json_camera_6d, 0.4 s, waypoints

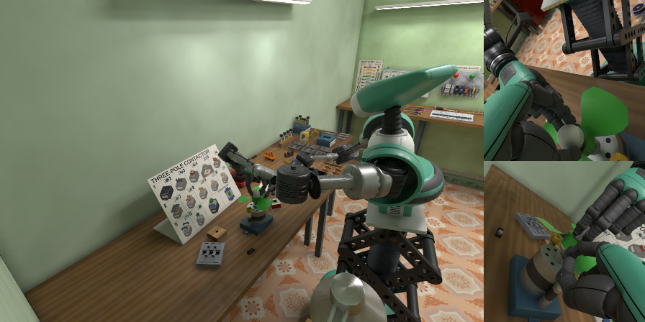R 144 161 1175, -33 91 24, -81 -15 -57, 0, tips 33 78 94, 29 108 121, 5 40 64, -10 37 59, -22 37 54. L 60 130 1100, 4 89 46, -97 15 -21, 23, tips 15 -28 125, 24 -65 126, 6 -67 126, -10 -42 56, -22 -42 51. Base. Camera 1578, -4 -90 -44
{"right": {"position": [0.144, 0.161, 1.175], "rotation": [0.481, 0.382, -0.789, -0.811, -0.150, -0.566], "gripper": 0.000, "thumb": [0.033, 0.078, 0.094], "index": [0.029, 0.108, 0.121], "middle": [0.005, 0.040, 0.064], "ring": [-0.010, 0.037, 0.059], "little": [-0.022, 0.037, 0.054]}, "left": {"position": [0.060, 0.130, 1.100], "rotation": [0.254, 0.436, -0.864, -0.966, 0.154, -0.206], "gripper": 0.023, "thumb": [0.015, -0.028, 0.125], "index": [0.024, -0.065, 0.126], "middle": [0.006, -0.067, 0.126], "ring": [-0.010, -0.042, 0.056], "little": [-0.022, -0.042, 0.051]}, "base": [0.000, 0.000, 0.000]}

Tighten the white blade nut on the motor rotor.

{"right": {"position": [0.144, 0.161, 1.175], "rotation": [0.481, 0.381, -0.790, -0.810, -0.151, -0.566], "gripper": 0.000, "thumb": [0.033, 0.079, 0.093], "index": [0.028, 0.109, 0.121], "middle": [0.005, 0.040, 0.064], "ring": [-0.009, 0.038, 0.059], "little": [-0.022, 0.037, 0.054]}, "left": {"position": [0.060, 0.129, 1.100], "rotation": [-0.585, 0.385, -0.714, -0.810, -0.236, 0.536], "gripper": 0.008, "thumb": [0.017, -0.043, 0.121], "index": [0.023, -0.058, 0.124], "middle": [0.006, -0.061, 0.123], "ring": [-0.010, -0.042, 0.056], "little": [-0.021, -0.041, 0.051]}, "base": [0.000, 0.000, 0.000]}
